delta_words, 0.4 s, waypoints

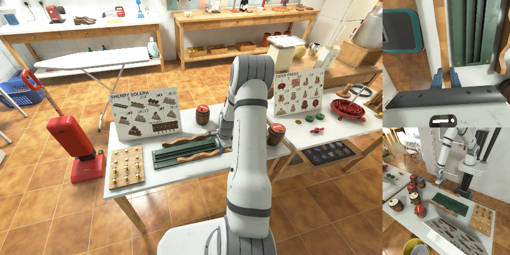R 168 762 576, 0 100 0, -25 0 97, 17. Base. Head -11 45. Camera 853, 0 71 70, 100 0 0

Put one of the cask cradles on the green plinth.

R left 120 up 31 away 50 tipaway 0 close 17
